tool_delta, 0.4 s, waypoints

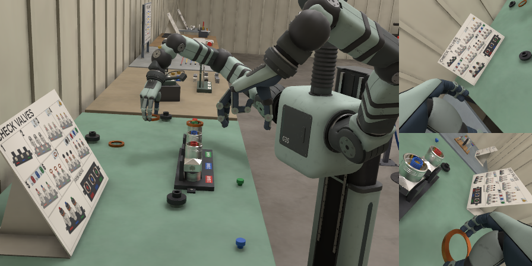R -138 407 1516, 0 100 1, -33 1 -95, 52, tips 12 5 104, 20 69 106, 5 70 105, -9 35 50. L 101 232 850, 1 100 0, 98 -1 -18, 66, tips 13 0 105, 20 -79 106, 5 -78 106, -8 -34 55. Base. Camera 547, 2 29 96, 100 -5 0

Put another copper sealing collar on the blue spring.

R628556473499501462485t501506500i500498499m500497499r500500500 L500500500500500500499t500500500i500500500m500500500r500500500 B500500500
